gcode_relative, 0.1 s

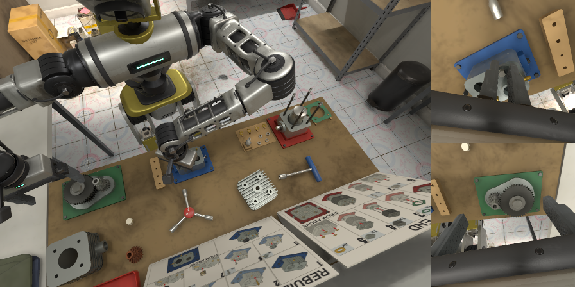R 283 -349 224, 0 0 -100, 0 -100 0, 110. L 320 -38 84, 0 1 -100, -75 -67 0, 14. Base. Camera 590 -49 736, -40 21 -89, 47 88 -1

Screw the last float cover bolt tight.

T2 G91 G1 X0.8 Y1.1 Z-0.3 A0.1 B0.1 C12.2 S14.0
